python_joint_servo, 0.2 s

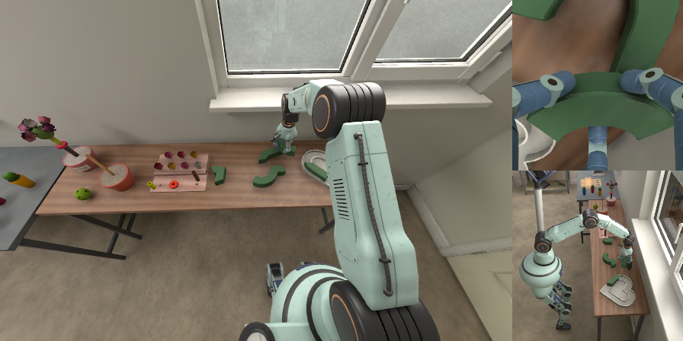R joints -5 50 72 -1 51 -2, 600 54 98, -1 0 -100, 99 13 -1, 45, tips 0 -30 147, 26 15 147, -27 16 146. Torso joints 286. Base. Camera 41 208 763, 53 -1 -85, -3 -100 0
arm.servo_j([-0.087, 0.881, 1.254, -0.016, 0.892, -0.034])
arm.gripper.move(0.045)
arm.move_thumb(0.000, -0.030, 0.147)
arm.move_index(0.026, 0.015, 0.147)
arm.move_middle(-0.027, 0.016, 0.146)
torso.move(0.286)
base.move(0.000, 0.000, 0.000)

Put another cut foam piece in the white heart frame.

arm.servo_j([-0.061, 0.875, 1.262, -0.010, 0.889, 0.093])
arm.gripper.move(0.043)
arm.move_thumb(0.000, -0.029, 0.146)
arm.move_index(0.026, 0.014, 0.146)
arm.move_middle(-0.026, 0.015, 0.146)
